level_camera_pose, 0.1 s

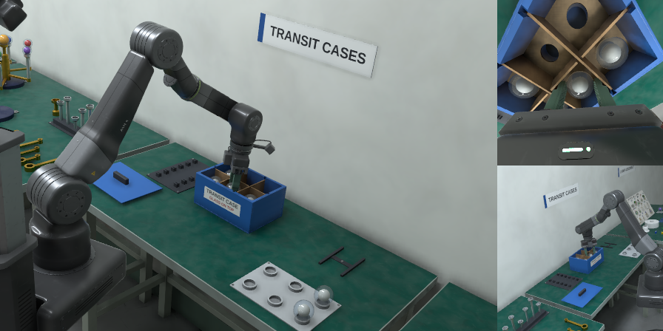R 45 836 1547, -7 100 -4, 12 -3 -99, 49. Base. Camera 1729, 5 44 90, 99 -11 0
R511709637493600496512497401049 B500500500

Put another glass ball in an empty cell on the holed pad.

R511711637493600496512497401043
